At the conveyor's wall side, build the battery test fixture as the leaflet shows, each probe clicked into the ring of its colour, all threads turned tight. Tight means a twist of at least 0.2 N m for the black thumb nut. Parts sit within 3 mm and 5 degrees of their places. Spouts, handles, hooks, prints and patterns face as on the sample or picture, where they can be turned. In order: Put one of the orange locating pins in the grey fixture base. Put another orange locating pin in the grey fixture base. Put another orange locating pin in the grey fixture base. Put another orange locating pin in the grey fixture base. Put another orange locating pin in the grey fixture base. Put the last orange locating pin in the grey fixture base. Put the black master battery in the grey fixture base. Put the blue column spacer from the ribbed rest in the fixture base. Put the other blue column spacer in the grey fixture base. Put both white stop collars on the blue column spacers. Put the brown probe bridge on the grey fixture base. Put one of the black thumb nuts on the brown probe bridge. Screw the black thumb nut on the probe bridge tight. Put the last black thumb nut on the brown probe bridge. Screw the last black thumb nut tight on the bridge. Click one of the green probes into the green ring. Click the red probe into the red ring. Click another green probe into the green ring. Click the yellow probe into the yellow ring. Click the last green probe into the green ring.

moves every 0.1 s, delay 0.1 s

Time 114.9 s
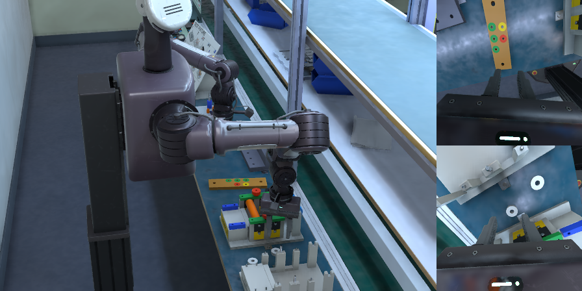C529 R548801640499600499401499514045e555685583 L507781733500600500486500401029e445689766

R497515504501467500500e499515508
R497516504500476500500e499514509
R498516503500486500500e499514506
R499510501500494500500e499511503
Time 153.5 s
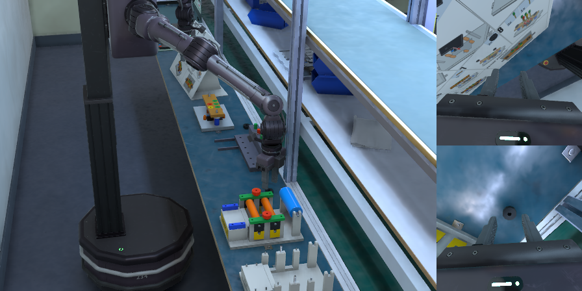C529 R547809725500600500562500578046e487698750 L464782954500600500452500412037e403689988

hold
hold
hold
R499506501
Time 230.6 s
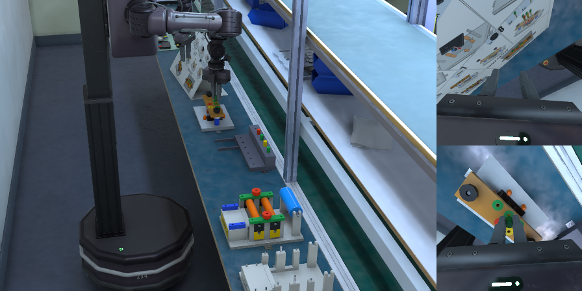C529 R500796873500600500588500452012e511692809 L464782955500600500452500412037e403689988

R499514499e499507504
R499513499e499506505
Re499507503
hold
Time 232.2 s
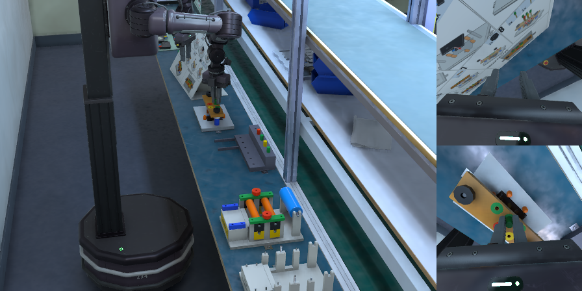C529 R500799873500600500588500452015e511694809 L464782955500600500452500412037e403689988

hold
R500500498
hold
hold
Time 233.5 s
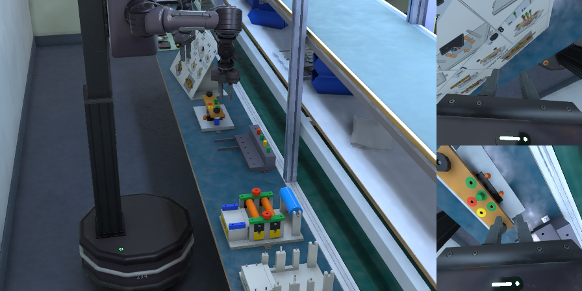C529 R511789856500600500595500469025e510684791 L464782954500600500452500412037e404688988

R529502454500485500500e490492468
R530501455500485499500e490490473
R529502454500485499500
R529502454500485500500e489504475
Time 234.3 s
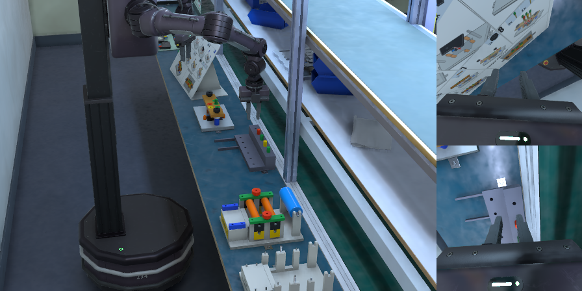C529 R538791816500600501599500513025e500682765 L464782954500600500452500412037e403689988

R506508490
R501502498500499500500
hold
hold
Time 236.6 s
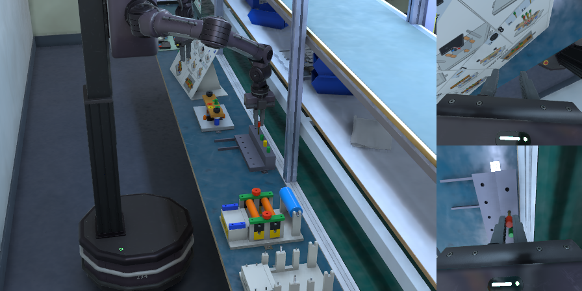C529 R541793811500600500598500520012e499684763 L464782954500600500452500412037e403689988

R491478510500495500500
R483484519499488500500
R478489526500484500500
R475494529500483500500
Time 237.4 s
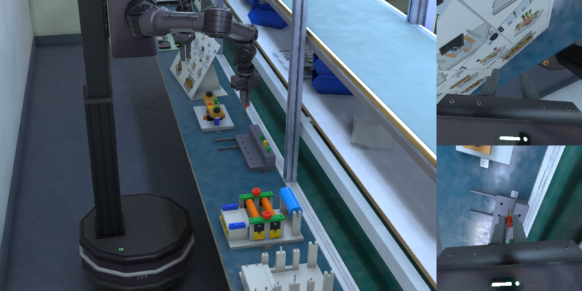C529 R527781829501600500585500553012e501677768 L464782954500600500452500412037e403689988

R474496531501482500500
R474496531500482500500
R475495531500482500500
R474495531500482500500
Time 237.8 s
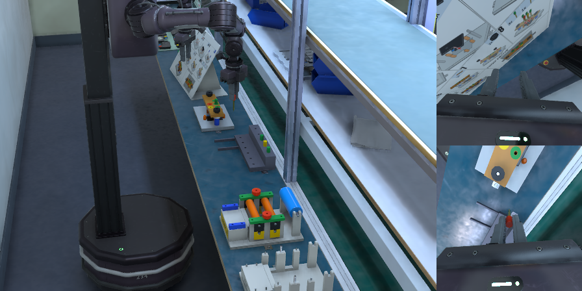C529 R516780843500600500567500574012e506675778 L464782955500600500452500412037e403689988

R474496531501482500500
R474496530501482500500
R475496530500482500500e505496533
R475496530500482500500e503495536
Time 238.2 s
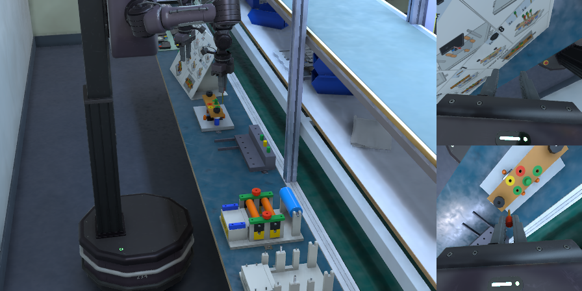C529 R505778857500600500544500590012e509675791 L464782955500600500452500412037e403689988

R476499529500483500500
R478503525500484500500
R485512516501489500500
R493518507
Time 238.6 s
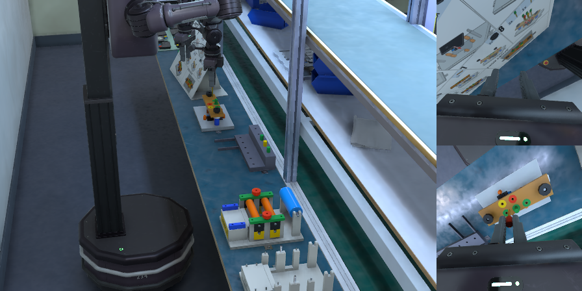C529 R495778870500600499519501598012e510674807 L464782955500600500452500412037e403689988

R498513501
hold
hold
hold
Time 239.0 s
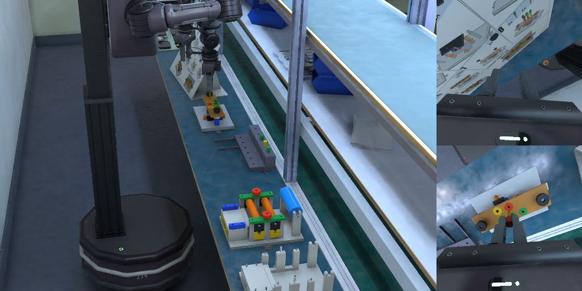C529 R493783872500600500515500599012e510678810 L464782954500600500452500412037e403689988

R498501499
R498504499
R499507498
R499508498
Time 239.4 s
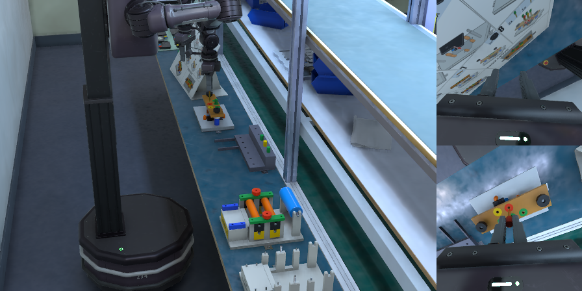C529 R493784872500600500515500599012e510678810 L464782955500600500452500412037e403689988

R499508499
R499508499
R499505499
hold
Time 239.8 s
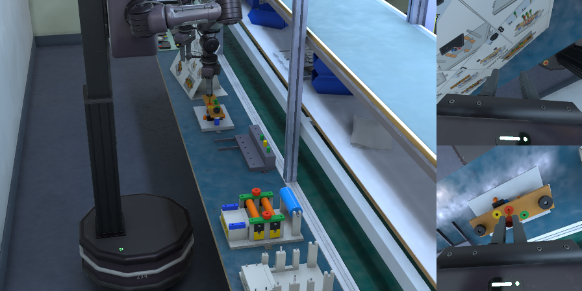C529 R493788872500600500515500599012e510681811 L464782955500600500452500412037e403689988

hold
R500511499
R500522499
R499525499e499513511
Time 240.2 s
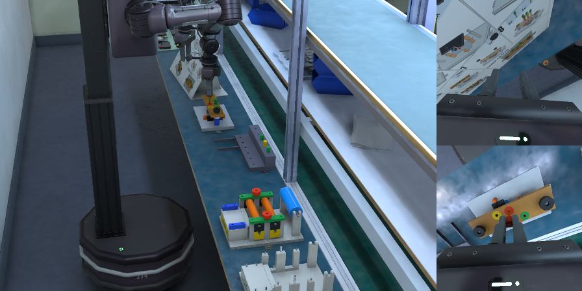C529 R493790872500600500515500599012e510682811 L464782955500600500452500412037e403689988

R499521499e499512510
R499517499500500500500
R499514499
R499513499
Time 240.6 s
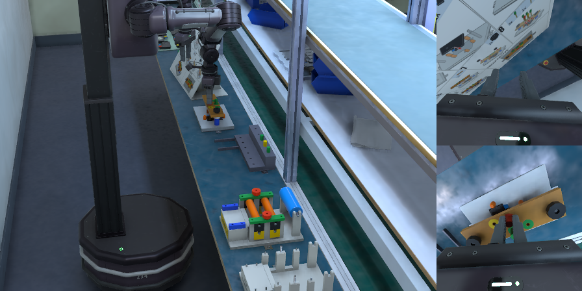C529 R493799872500600500515500599012e510687814 L464782955500600500452500412037e403689988

hold
hold
hold
R499505499
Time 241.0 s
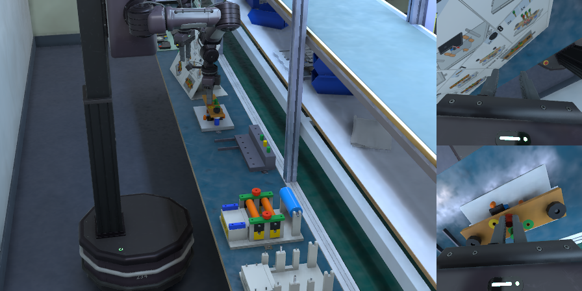C529 R493799872500600500515500599012e510687814 L464782954500600500452500412037e404689988

R499499499
R499497499
hold
hold
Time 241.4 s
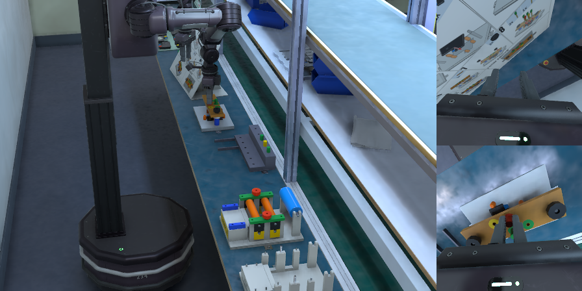C529 R493799872500600500515500599012e510687813 L464782955500600500452499412037e403689988

hold
R499497499500500500510
R499497499500500500508
hold
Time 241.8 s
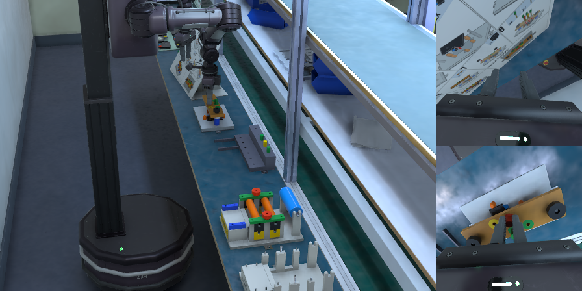C529 R493799872500600500515500599012e510687814 L464782955500600500452500412037e403689988

hold
hold
hold
hold
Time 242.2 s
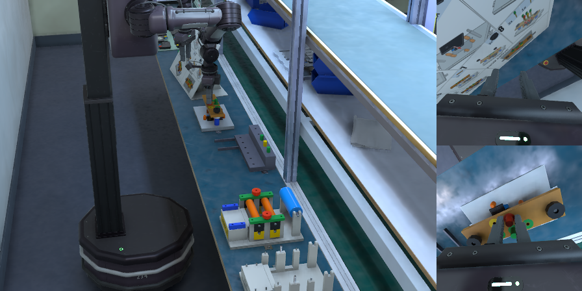C529 R493798872500600500515500599020e510687813 L464782955500600500452500412037e403689988

hold
hold
R499484499
R501471497500501500505
R511475483500506500500
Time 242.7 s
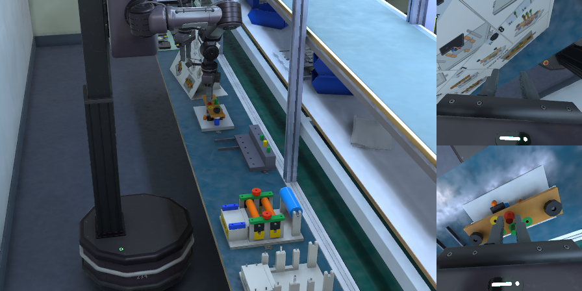C529 R493794872500600500515500599020e510685813 L464782955500600500452500412037e403689988

R521486467500511500500e501487463
R528495457500514500500e499491456
R531500454500515500500e496495455
R531502453500516500500e493497456
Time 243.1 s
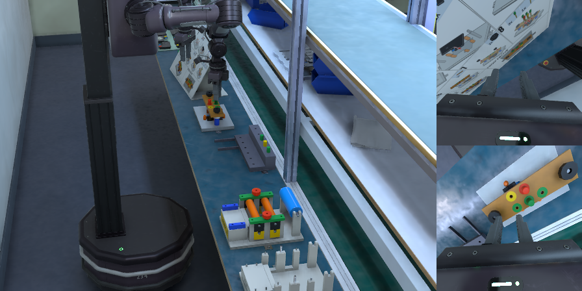C529 R503788858500600500532500595025e510679798 L464782954500600500452500412037e404688988

R531501453500516500500
R531501454500515500500e488505457
R531502453500515499500e486510460
R531502453500516499500e485507464
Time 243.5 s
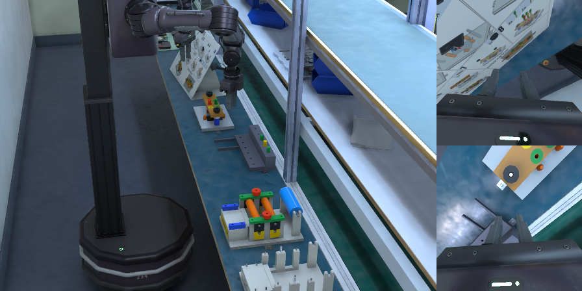C529 R517789837500600500554500584025e506679778 L464782955500600500452500412037e403689988

R531502453500516500500e485508469
R531502453500515500500e485511473
R531502453499515500500
R531502454499516500500
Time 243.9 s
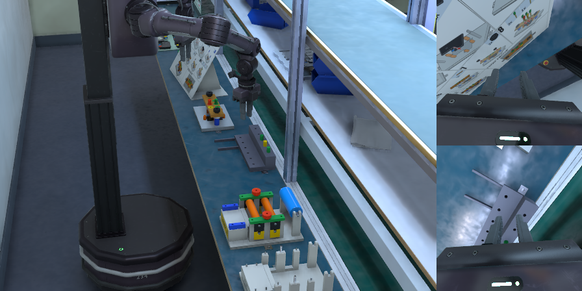C529 R531790817500600500572500569025e499683763 L464782954500600500452500412037e403689988

R529504457500515500500
R522509466500511499500
R514512478500507499500
R506509489
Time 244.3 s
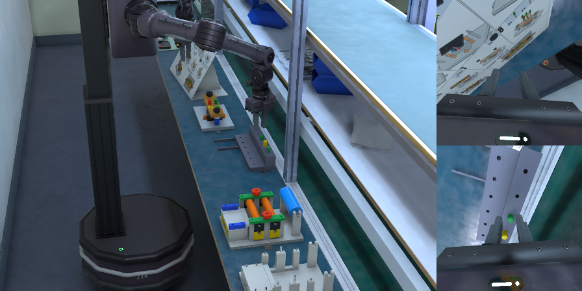C529 R542793800500600500584500554025e495685757 L464782954500600500452500412037e403689988

R501503497500501500500
hold
hold
hold
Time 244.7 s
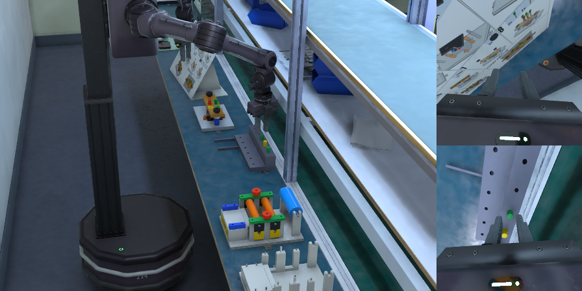C529 R544795798500600500585500552025e495687757 L464782954500600500452500412037e403689988

hold
R499499501
hold
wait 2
R500512500
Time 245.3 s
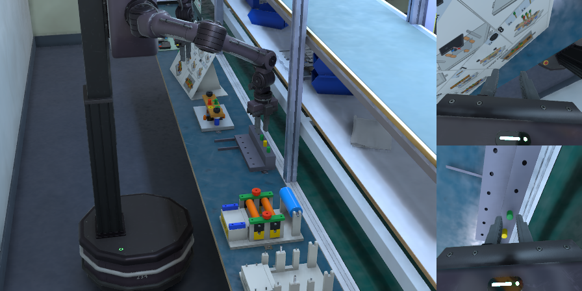C529 R543795799500600500585500552025e495687757 L464782954500600500452500412037e403689988

R500523500500500500476
R499519500
R500508499
R499502499500500499500
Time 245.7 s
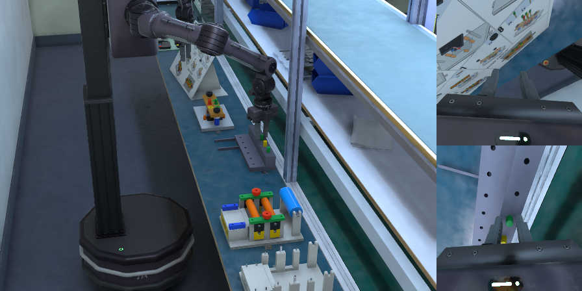C529 R544802799499600500585501552025e497690760 L464782954500600500452500412037e403689988

R498500500
hold
hold
hold
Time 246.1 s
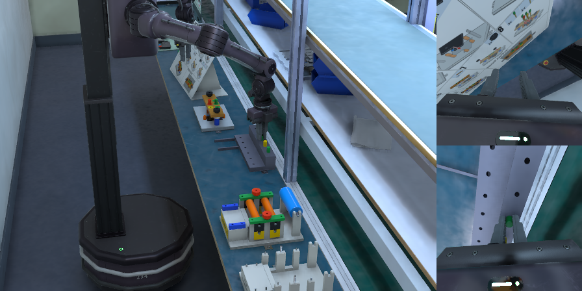C529 R544802799500600500585500552012e497690759 L464782954500600500452500412037e403689988

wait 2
R499490499
R499480499
R499475500e498487497 Le502499500
R499473500
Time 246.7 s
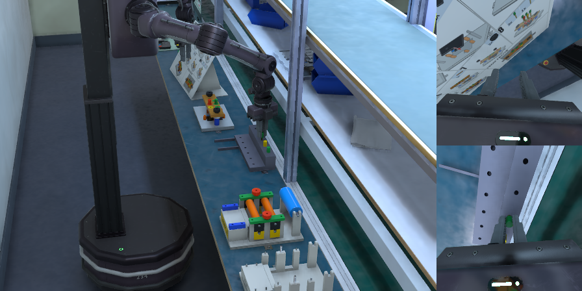C529 R544798799500600500585500552012e496688758 L464782954500600500452500412037e403689988

R499472500
R498474502
R490478515
R482483531
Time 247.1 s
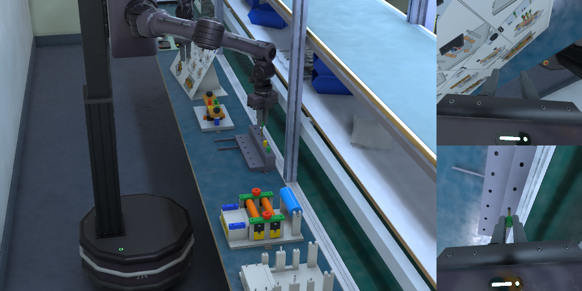C529 R543787799500600500585500552012e494683756 L464782954500600500452500412037e403689988

R476489541e511495515
R474493545
R473495546
R473496546
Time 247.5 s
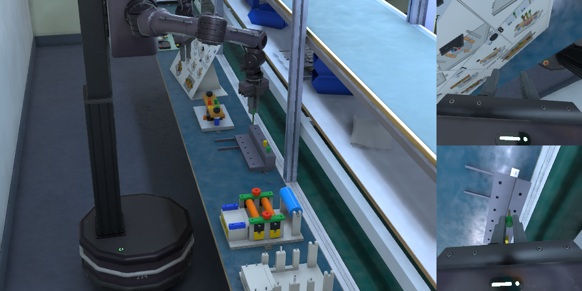C529 R534781816501600500585500552012e497681760 L464782954500600500452500412037e403689988

R474495545
R473495545e516498532
R473496545
R473495546
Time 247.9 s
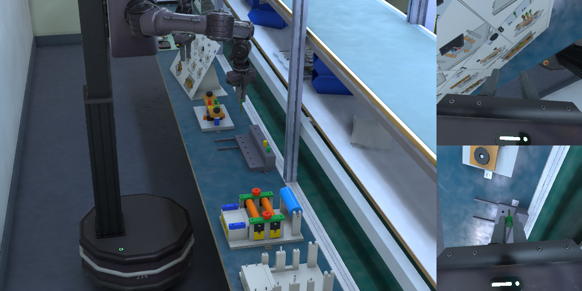C529 R523780836500600500585500552012e503681771 L464782954500600500452500412037e403689988

R473495545
R473495545e511495545
R474495545e508489549
R474496545e505494548
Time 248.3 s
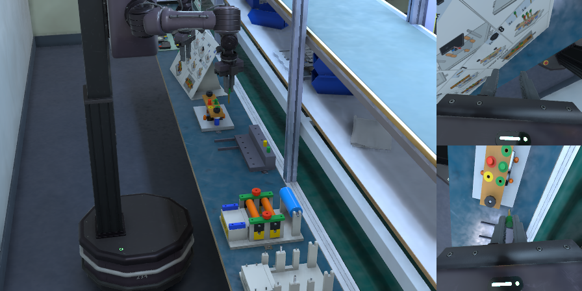C529 R511778857500600500585500552012e509680789 L464782955500600500452500412037e403689988

R474500544e502503547
R475503541
R483512528
R491518513
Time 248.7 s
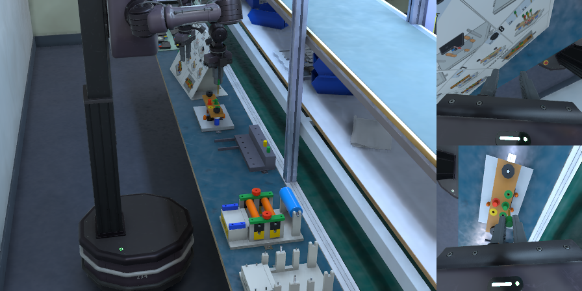C529 R500778877500600500585500552012e510680810 L464782955500600500452500412037e403689988

R497513504
hold
hold
hold
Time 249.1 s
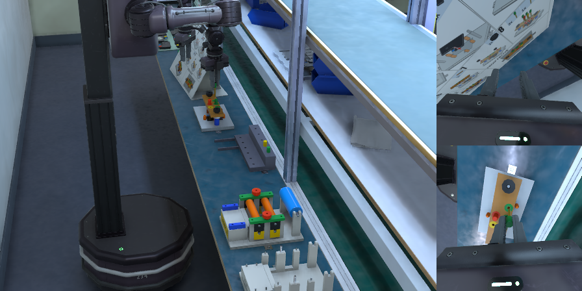C529 R498783881500600500585500552012e510684814 L464782954500600500452500412037e403689988

hold
hold
hold
R500499497
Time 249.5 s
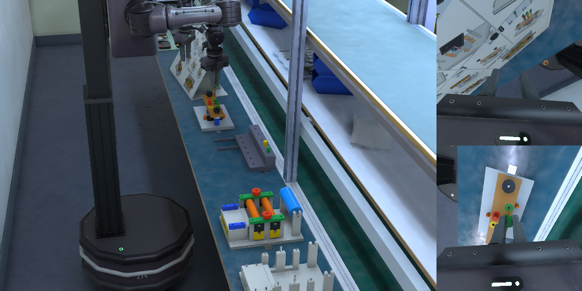C529 R498783881500600500585500552012e510684814 L464782955500600500452500412037e403689988

hold
hold
hold
R498502499
R498505499
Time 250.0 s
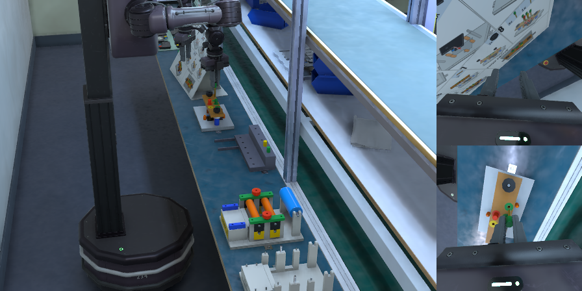C529 R498783880500600500585500552012e510684814 L464782955500600500452500412037e403689988

R499507499
R499507499
R499508499
R499508499
